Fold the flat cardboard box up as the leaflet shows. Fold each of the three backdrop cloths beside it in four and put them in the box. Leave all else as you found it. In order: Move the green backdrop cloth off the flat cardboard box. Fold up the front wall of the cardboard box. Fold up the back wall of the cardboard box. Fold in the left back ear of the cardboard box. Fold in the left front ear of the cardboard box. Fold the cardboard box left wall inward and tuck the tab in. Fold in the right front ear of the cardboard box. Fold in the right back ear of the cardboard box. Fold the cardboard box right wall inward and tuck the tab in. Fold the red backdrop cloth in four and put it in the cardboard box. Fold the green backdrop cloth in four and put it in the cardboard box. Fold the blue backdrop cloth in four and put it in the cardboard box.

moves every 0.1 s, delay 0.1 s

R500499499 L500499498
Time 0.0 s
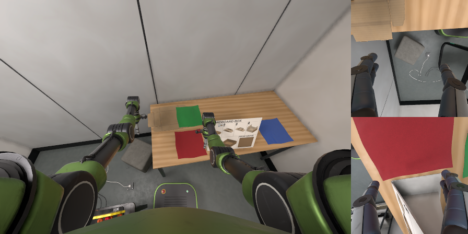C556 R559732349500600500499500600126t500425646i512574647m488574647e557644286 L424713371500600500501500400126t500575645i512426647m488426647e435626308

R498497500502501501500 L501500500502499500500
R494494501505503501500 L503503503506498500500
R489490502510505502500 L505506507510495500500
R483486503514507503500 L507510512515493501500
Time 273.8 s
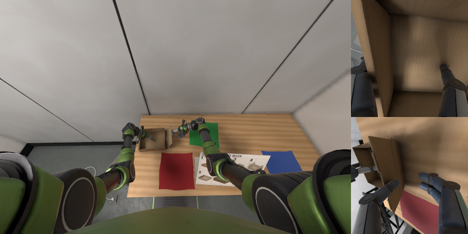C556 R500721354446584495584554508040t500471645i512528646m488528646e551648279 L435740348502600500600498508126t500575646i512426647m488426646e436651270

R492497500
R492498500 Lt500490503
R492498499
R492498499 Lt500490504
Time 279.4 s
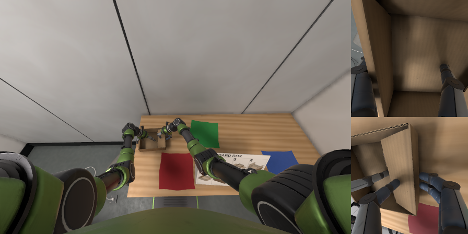C556 R475729352475597498596525509039t500471645i512528646m488528646e537645282 L435740349502600500600498508126t500575646i512426647m488426646e437651270

R499509500501500488500 Lt500491503
R499509500501500489500
R500510500501500489500
R501510499501500491500t500500501
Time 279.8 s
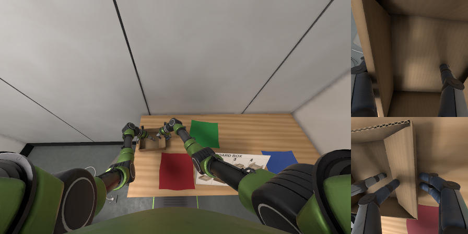C556 R474732352489599499599512509040t500470645i512528646m488528646e533643284 L435740349502600500600498508126t500575646i512426647m488426646e437651270

R501508499501500493500 Lt500491503
Lm500503502
hold
Rt500501500 Lt500491503
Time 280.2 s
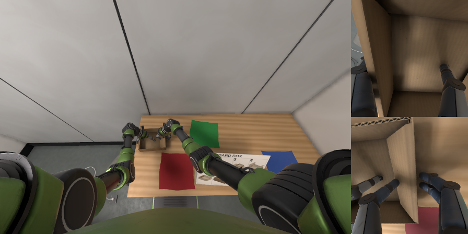C556 R475734352495600500599505509041t500470646i512528646m488528646e532643285 L435740349502600500600498508126t500575646i512426647m488426646e437651270

hold
Rt500502500
Rt500501500i500496500m500496500 Lt500491503
R502504499500500499500t500505499i500497500m500497500
R502505499500500498500t500507498i500496499m500496499
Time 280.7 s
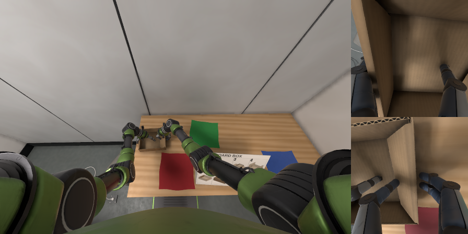C556 R475734352495600500600505509039t500470646i512526646m488526646e532643285 L435740349501600500600499508126t500575645i512426647m488426647e437651270

R502506500t500507498i500497499m500497499
R501506500500500498500t500506499
R501506500
R501506500500500498500t500504500i500499500m500498500 Li500504502
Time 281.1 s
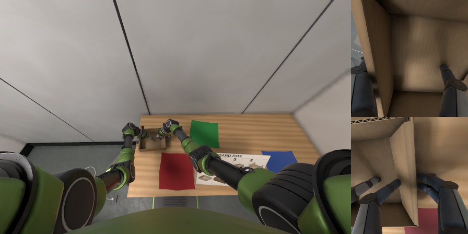C556 R475735352497600500600503509031t500475644i512523646m488523646e531642286 L435740348501600500600499508126t500575645i512426647m488426647e437651270

R502506500t500503500i500498500
R502506500500500498500t500503500m500498500
R502506499t500499501i500502501m500502501 Lt500492504
R501506499t500498501i500502501 Lm500503501
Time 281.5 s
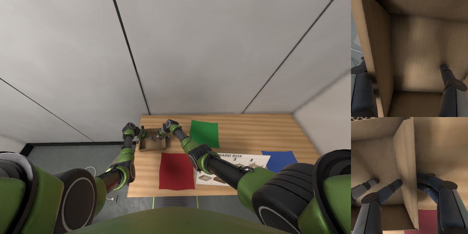C556 R475737352499600500600501509027t500477644i512521645m488521646e530641287 L435740349501600500600499508126t500575645i512426647m488426647e437651270

R501505499500500499500t500498501
Rt500499501 Li500504502
Lt500491503m500503501
hold
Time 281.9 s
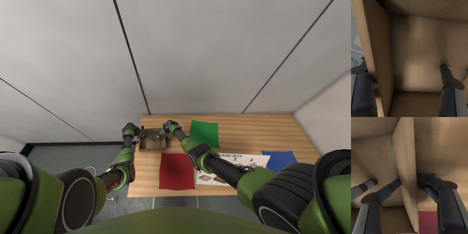C556 R475738352499600500600501509033t500473646i512523646m488523646e530640287 L435740348502600500600498508126t500575646i512426647m488426647e437651270

Rt500502500
Ri500499500m500499500
R501500500i500496500m500495500
R501500500500500501500
R502500500i500496500m500495500
R502500500500500502500i500496500m500495500
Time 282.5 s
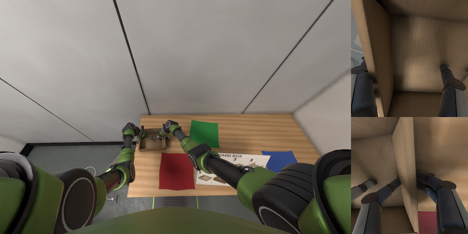C556 R475738352499600500600501509030t500473646i512520646m488520646e530641287 L435740348501600500600499508126t500575646i512426647m488426647e437651270

R503499500500500502500t500502499i500496500m500495500 Li500504501
R503499500500500502500i500496500m500498500
R503499501500500502500i500495500m500501500
R502499501499500503500t500502499i500495500
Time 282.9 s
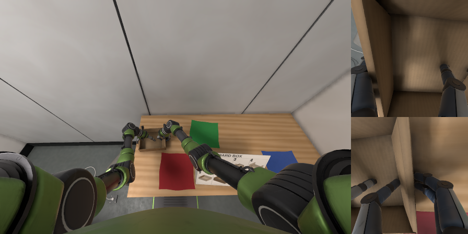C556 R476738351497600500600503509028t500472646i512516647m488516647e531642286 L435740348502600500600498508126t500575646i512426646m488426646e437651270

R502499501499500503500t500504499i500499500m500498500 Lm500503501
R502499500499500504500t500513496i500494497m500491497
R502498500500500505500t500522492i500488494m500485494 Lt500492503
R501498500500500505500t500524491i500485493m500484493 Li500505502
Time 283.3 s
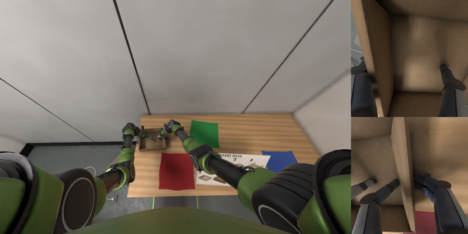C556 R476738352493600499599507509023t500474645i512514646m488514646e533642286 L435740348502600500600498508126t500575646i512426646m488426646e437651270

R501497500500500505500
R501497501500500505500i500485494
R501497501500500506500m500485494 Lm500503502
R502496501500500506500
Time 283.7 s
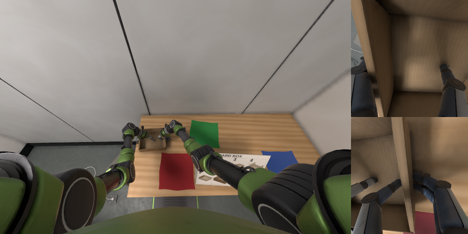C556 R477738351488599499599512509019t500476645i512513646m488513645e534642285 L435740348502600500600498508126t500575646i512426646m488426646e437651270

R502496500499500506500
R501496500499500506500
R501496500499500506500
R501495501500500506500 Lm500504501
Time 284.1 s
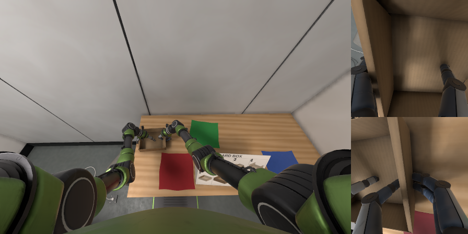C556 R477737351482598498598518509019t500477645i512512645m488512645e535643286 L435740348502600500600498508126t500575645i512426646m488426647e437651270

R501495501500500506500
R501496501500500506500 Lt500491503
R501496501500500506500
R501496501500500506500 Li500505503
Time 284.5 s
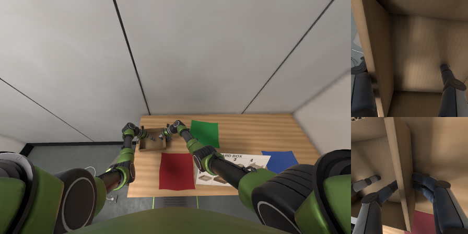C556 R477737351476597498597524508018t500477645i512512646m488512645e537643286 L435740348502600500600498508126t500576645i512426646m488426646e437651270

R501496501499500506500 Lm500504502
R501496500499500506500
R501496500499500506500 Lt500490504i500506502
R501496500500500506500
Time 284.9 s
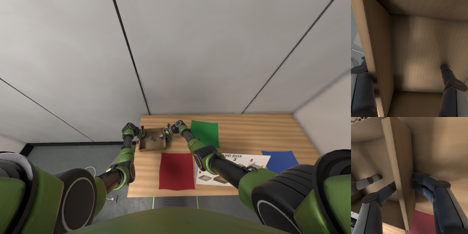C556 R477736352471596497595530508018t500477645i512512646m488512645e537643286 L435740348502600500600498508126t500576645i512426647m488426647e437651270

R501496500
hold
R501496500500500502500 Lt500489504
hold
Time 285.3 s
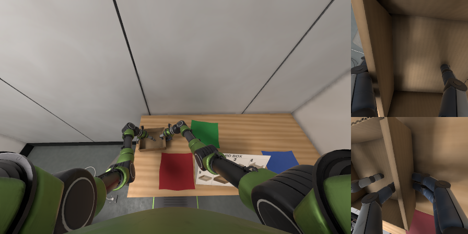C556 R477736351467594497594533508018t500477645i512512646m488512645e538643286 L435740348502600500600498508126t500576645i512426647m488426647e437651270

hold
Lt500488505
hold
Li500506502
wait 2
L500509497
Lt500487504
Lm500504501
hold
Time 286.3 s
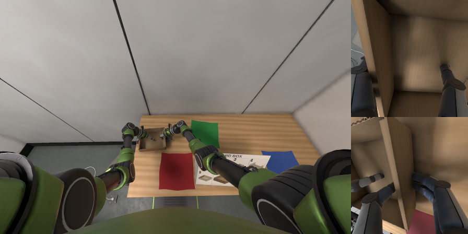C556 R477736351467594497594534508018t500477645i512512646m488512645e538643286 L435740348503600500600497508126t500575645i512426646m488426646e437651270

Li500506502
Lt500487505
R501498500500500500500t500513496i500490496m500490496
R500499500500500497500t500503499i500498499m500498499 Lm500504502
R499499500500500493500t500499500i500501500m500501500
R498499499501500490500t500498500i500503500m500502500
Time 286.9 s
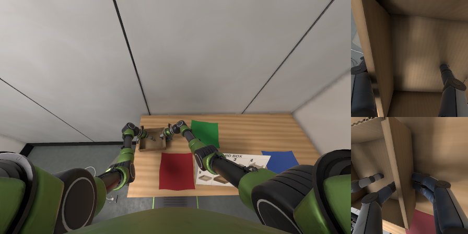C556 R477736352469595497595531508020t500476645i512513646m488513646e538643286 L435740348502600500600498508126t500573646i512426646m488426646e437651270

R497502499501500488500t500496500i500504500m500504500 Lt500490504
R497503498501500488500
R497503499501500488500 L500509497t500491504
R497503499501500488500 Lt500491503
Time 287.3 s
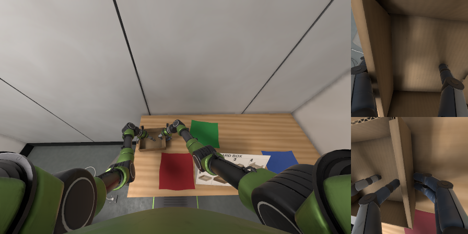C556 R477736352482598498598518509028t500471645i512517646m488516646e535643286 L435740349502600500600498508126t500573647i512426646m488426647e437651270

R498503500501500488500
R498503499501500488500 Lt500492503
R497503499501500488500 Lt500492503
R497503500501500488500t500502499 Lt500493502
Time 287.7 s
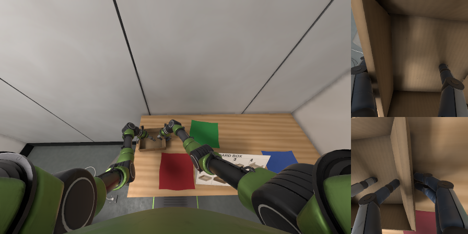C556 R476737352493600499599507509029t500471645i512517646m488517646e533642286 L435740349502600500600498508126t500573647i512426646m488426647e437651270

R497503500501500488500 Li500506503m500504502
R497503500501500488500
R497502500501500489500 Lt500493502
R498501500501500492500 Lt500494502
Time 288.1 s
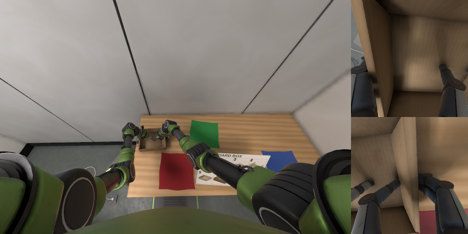C556 R475738352508600500599492509028t500473644i512517646m488517646e527639289 L435740349502600500600498508126t500574646i512426647m488426647e437651270

hold
Rt500501501 Lm500504501
Li500505502
Rt500500501m500498500
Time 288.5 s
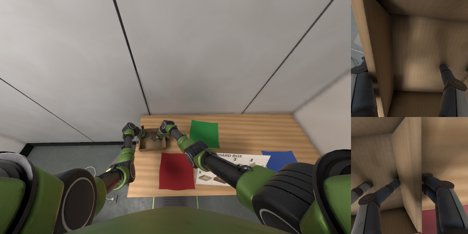C556 R475738352512599501599488509028t500473645i512518646m488518646e526638289 L435740349501600500600499508126t500574646i512427647m488427647e437651270

Ri500500501m500500501 Lt500494502m500503501
Rt500508498i500494498m500494498 L500509497i500505501
R501501500t500516495i500487495m500488495
R502501500t500521492i500483493m500484493 Lt500495502
R502500500500500501500t500518493i500485494 Lt500495503
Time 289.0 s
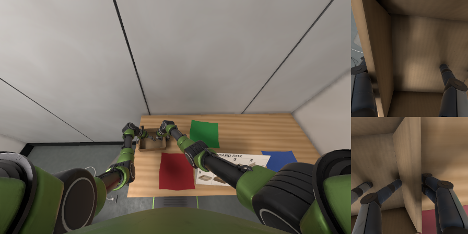C556 R476738352512599501599488509022t500477644i512516645m488516645e526638289 L435740349501600500600499508126t500574645i512426646m488427647e437651270

Rt500518494i500485495m500485495
R502499500 Li500504502
R501499500500500501500i500486495m500486495 Lm500502501
R501499500t500516495i500485495m500485495
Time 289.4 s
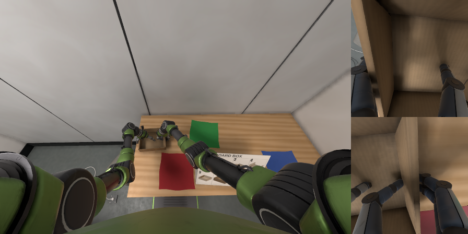C556 R476738352511599501599489509015t500481643i512513645m488513645e527639288 L435740348502600500600498508126t500575646i512427647m488427647e437651270

hold
R500499500
Rt500516493i500485494m500485494 Li500504502
hold
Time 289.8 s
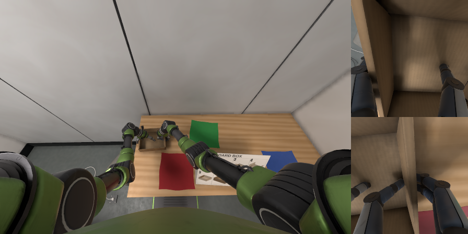C556 R477738352511599501599489509011t500483643i512510645m488510645e527639288 L435740349502600500600498508126t500574646i512426647m488426647e437651270

Lt500496501m500502501
hold
hold
Rt500512496
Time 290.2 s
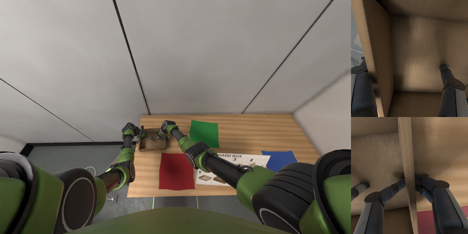C556 R477738352511599501599489509006t500486642i512509645m488509644e527639288 L435740348501600500600499508126t500574646i512426647m488426647e436651270

Li500504501
hold
Rt500511495m500486494 Lt500497501i500503501
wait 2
Lt500497502i500503502
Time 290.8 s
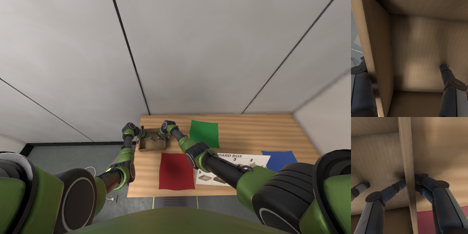C556 R477738352511599501599489509005t500487642i512509645m488509644e527639288 L435740348501600500600499508126t500575645i512426646m488426647e436651270

Lm500501501
hold
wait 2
R498500500500500499500 Lt500497501i500503501
R497500500500500497500
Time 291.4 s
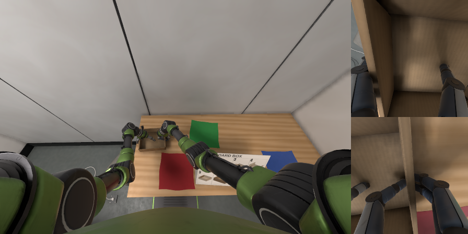C556 R477738352511599501599489509005t500487642i512509645m488509644e527639288 L434740349501600500600499508126t500575646i512426647m488426647e436651270

R497500500500500496500
R497500500500500496500t500511496i500486495m500485494
R498500500501500496500
R498501500501500496500i500485494m500484493 Li500502501
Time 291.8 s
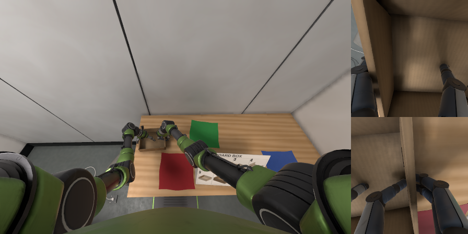C556 R477738352515599501598485509004t500488642i512508645m488509645e525638290 L435740349501600500600499508126t500575646i512426647m488426647e436651270

R498501499501500496500 Lt500498501
R498502500500500496500 Lm500501500
R498502500500500495500
R498502500500500495500 Li500502500
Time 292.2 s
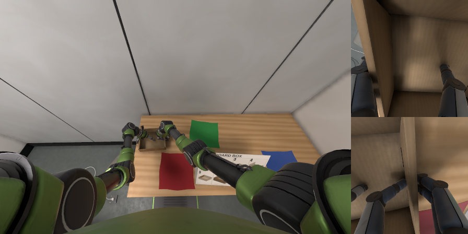C556 R477738352520598501598480508004t500487642i512508645m488508645e523636291 L434740349501600500600499508126t500575646i512426647m488426647e436651271

R499503499501500495500
R499503499501500496500
R499503499501500496500
R499503499500500496500
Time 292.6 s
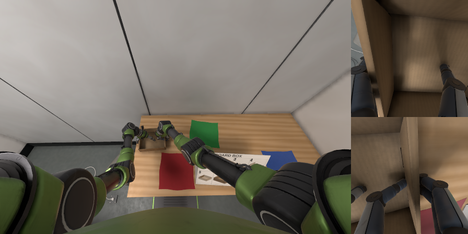C556 R477739352524597502597475508004t500488642i512508645m488508645e521634292 L435740349502600500600498508126t500575646i512426646m488426646e437651271

hold
Li500502501
R500503499500500499500
hold
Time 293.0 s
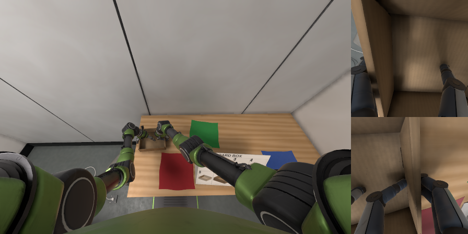C556 R477739352527596502596473508004t500488642i512508645m488509645e519633294 L435740349502600500600498508126t500575646i512426646m488426646e436651271

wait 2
Li500501502
R500504500
R500504500500500499500 Lt500498500
Li500502501m500500501
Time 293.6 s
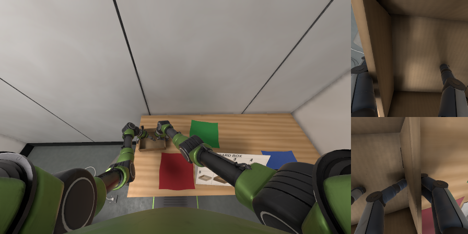C556 R477739352527596502596473508004t500488642i512508645m488509645e519632294 L435740349502600500600498508126t500575646i512425647m488426647e436651271

R501505499
R501505499500500499500 L501510497
Lm500501500
R501506499t500512495i500486494m500486495 Lt500497502i500503501
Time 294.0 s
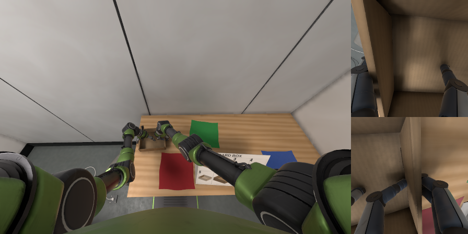C556 R477739353528596502596472508004t500488642i512509645m488509645e518631295 L434740349501600500600499508126t500575645i512425647m488425647e437651271

R501506499500500499500
hold
Li500504501
Lm500502501
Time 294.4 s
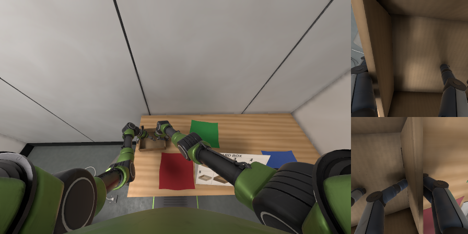C556 R477739353529596502595471508003t500489641i512510645m488510646e517630296 L435740349501600500600499508126t500575645i512425646m488425646e437651271

Rt500510496i500484493m500485493 Li500504501
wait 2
R502504500500500503500 Lm500503501
R503503500499500506500
R503502499499500509500 Li500505502
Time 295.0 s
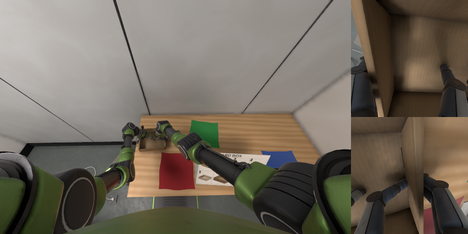C556 R477739353527596502596473508003t500489641i512510645m488510646e519632295 L435740349502600500600498508126t500575645i512425646m488425646e437651271

R503501499499500510500
R503501499499500510500 Lt500496502
R502501500499500510500t500512495i500486494
R502500499499499510500 Lm500504502
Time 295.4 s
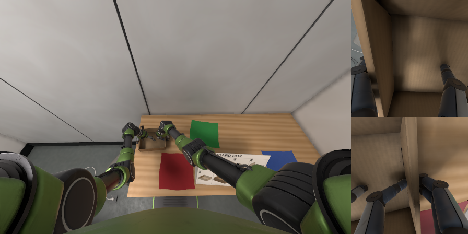C556 R477739352517599501598483508004t500488642i512509645m488509645e525637290 L435740349502600500600498508126t500576645i512425646m488425646e437651271

R502499500499499510500
R501499500499500510500
R501498500499500511500t500513493m500488494 L501509496
R501498499499500511500
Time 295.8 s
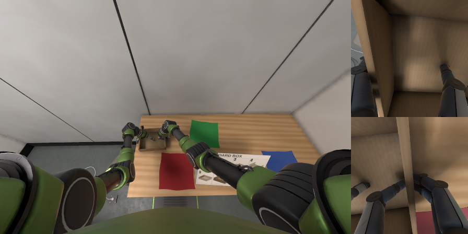C556 R477739352506600500599494509004t500488642i512508645m488508645e529640288 L435740349502600500600498508126t500575646i512425646m488425646e437651271

R501497500499500511500 Li500506503
R500496500499500510500t500516493m500487495
R500496500499500510500 Lm500505502
hold
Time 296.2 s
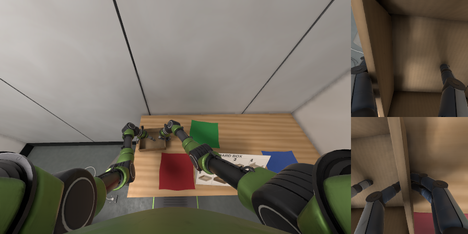C556 R477738351495600499599505509004t500487643i512508645m488508645e533642286 L435740348502600500600498508126t500575646i512425647m488425646e437651270

R499496500500500505500
hold
Li500506502
R499497500 Lt500495501
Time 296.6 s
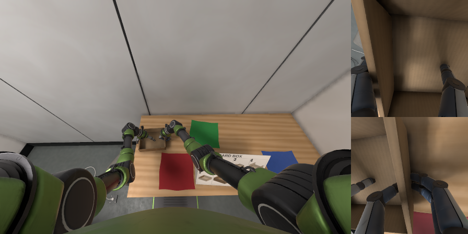C556 R477738351490599499599510509004t500487643i512509645m488509646e534642286 L435740348502600500600498508126t500575646i512426647m488426647e437651270

hold
Rt500517491
hold
Lm500505502
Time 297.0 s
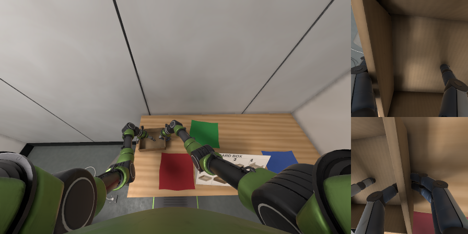C556 R477738351489599499599511509004t500487643i512509645m488509646e534642286 L435740348501600500600499508126t500575645i512426646m488426647e437651270

Lt500495503i500507502
R499498500500500499500
R499498500500500497500
R499498500501500495500
R499498500501500494500
R499499501501500493500
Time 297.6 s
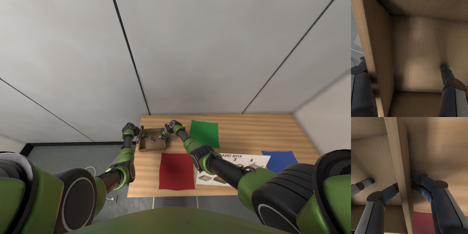C556 R478738351493600499599507509004t500487643i512508645m488508646e533642286 L435740348502600500600498508126t500575645i512426646m488426647e437651270

R499499501501500493500 Li500506503
R499499501501500493500 Lm500506502
R499500500501500494500
R499501500501500494500
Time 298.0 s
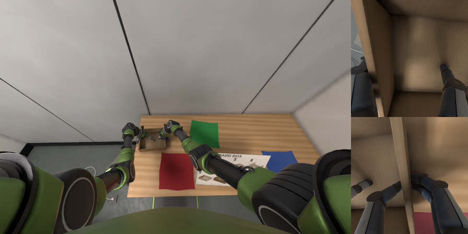C556 R477738352501600500600499509004t500488643i512508645m488509646e530641287 L435740348501600500600499508126t500575645i512426647m488426647e437651270

R500501500500500493500
R500501500500500493500 Lt500494502m500505502
R500502500500500493500
R500502500501500493500
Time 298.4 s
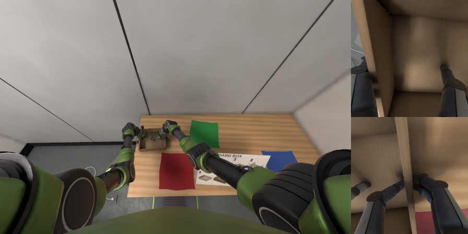C556 R477738352507600500599493509004t500488642i512509646m488509646e528640288 L435740349501600500600499508126t500575645i512426647m488426647e437651270

R500503500501500493500
R500503500501500493500
R501503500501500493500
R501504500501500493500 Lt500494503
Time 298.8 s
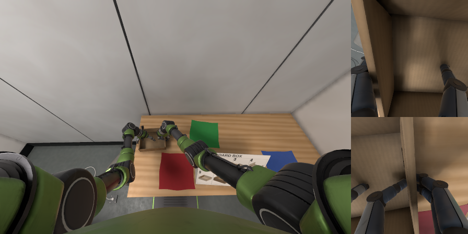C556 R477739352515599501598485509003t500489642i512509646m488509646e525638290 L435740349501600500600499508126t500575645i512426647m488426647e437651271

R501504500500500493500
R502504500500500494500
R502504500
hold
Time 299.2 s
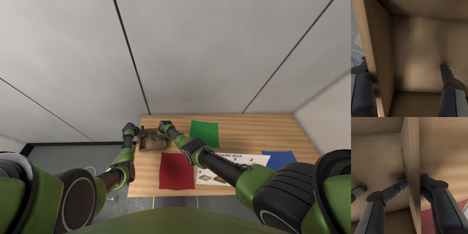C556 R477739352522597502597478508003t500489641i512509646m488509646e522635292 L435740349501600500600499508126t500575646i512426647m488426647e437651271

Li500506502
hold
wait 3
Lt500493502
Re501504499
